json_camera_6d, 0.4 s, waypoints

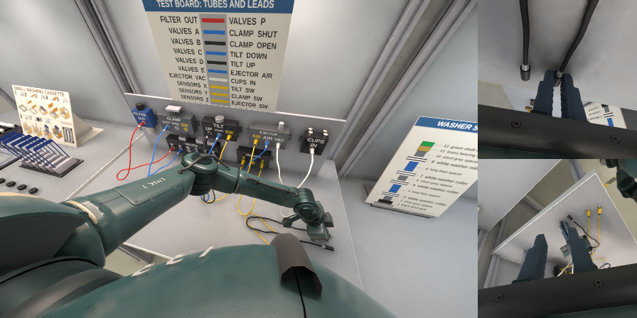R 482 198 239, -28 46 84, -69 52 -51, 28. L 298 259 551, 56 67 49, 22 -69 69, 11. Base. Head 15 45. Camera 590, 0 -71 -71
{"right": {"position": [0.482, 0.198, 0.239], "rotation": [0.671, 0.722, -0.169, -0.686, 0.519, -0.509], "gripper": 0.028}, "left": {"position": [0.298, 0.259, 0.551], "rotation": [-0.796, 0.277, 0.537, 0.223, -0.692, 0.687], "gripper": 0.011}, "base": [0.000, 0.000, 0.000], "head": [0.262, 0.785]}

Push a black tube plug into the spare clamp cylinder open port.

{"right": {"position": [0.481, 0.198, 0.239], "rotation": [0.671, 0.722, -0.169, -0.686, 0.520, -0.509], "gripper": 0.028}, "left": {"position": [0.169, 0.232, 0.491], "rotation": [-0.797, 0.276, 0.538, 0.224, -0.693, 0.686], "gripper": 0.000}, "base": [0.000, 0.000, 0.000], "head": [0.262, 0.785]}
